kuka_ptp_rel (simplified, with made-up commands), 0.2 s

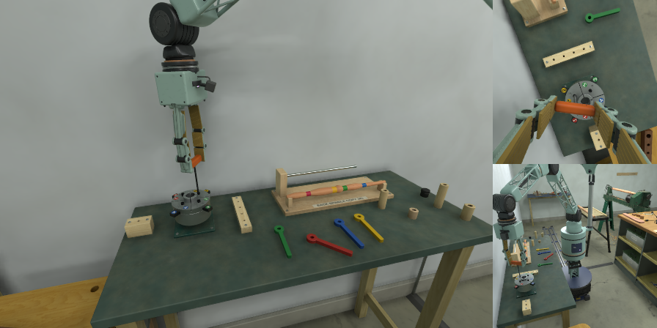R joints 39 40 75 0 64 168, 727 -568 1068, 0 0 -100, 46 89 0, 73. Torso joints 75. Base. Camera 699 93 1325, -17 -90 -40, -98 21 -4

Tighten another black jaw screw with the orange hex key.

PTP_REL {A1 0.06, A2 -0.29, A3 -0.77, A4 -0.01, A5 1.05, A6 -4.54}
GRIP(63.5)
